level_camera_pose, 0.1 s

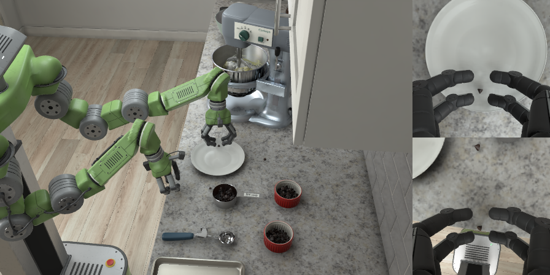R -144 1101 1012, 31 95 2, 5 0 -100, 20, tips 19 -18 130, 18 18 131, -18 18 130, -18 -18 130. L 14 1095 1209, 1 97 -24, -100 0 -5, 19, tips 18 18 130, 18 -17 130, -18 -17 130, -18 17 130. Camera 1136, -2 66 75, 100 3 0
R464775503531595502505500400020t500500500i500500500m500500500r500500500 L504774552501597476400500495019t500500500i500500500m500500500r500500500

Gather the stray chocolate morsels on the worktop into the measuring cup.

R465780504531595502505500400020 L504779553501597476400500494020t500500499
